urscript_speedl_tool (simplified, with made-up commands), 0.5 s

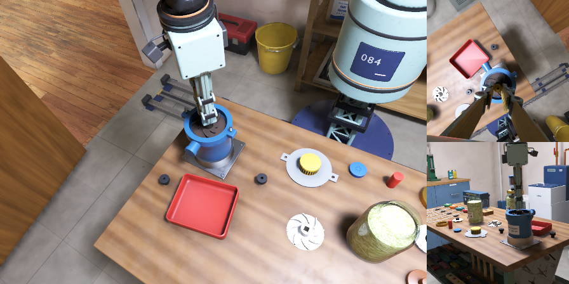R -70 499 421, 0 100 0, -33 0 95, 23. Camera 1481, -9 83 55, 99 11 0

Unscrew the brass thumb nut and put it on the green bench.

speedl(in_tool([-0.021, -0.006, -0.035, 0.00, 0.00, 0.00]), a=5)
rq_move(254)
